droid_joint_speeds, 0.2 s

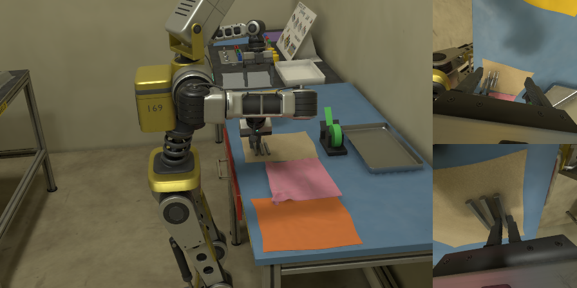R joints 86 0 -112 111 64 -50 32, 257 138 901, 1 42 -91, -100 2 0, 13. L joints 132 94 -120 122 107 -94 -57, 310 346 1063, 0 -25 -97, 100 3 -1, 90. Torso joints 463. Base. Camera 41 -1479 1713, 4 90 -44, 100 -8 -6

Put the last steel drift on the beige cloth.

[0.06, 0.01, 0.06, 0.05, 0.08, -0.04, -0.01, 1.00, 0.00, 0.00, 0.00, 0.00, 0.00, 0.00, 0.00, 0.19, 0.000, 0.000, 0.000, 0.00]
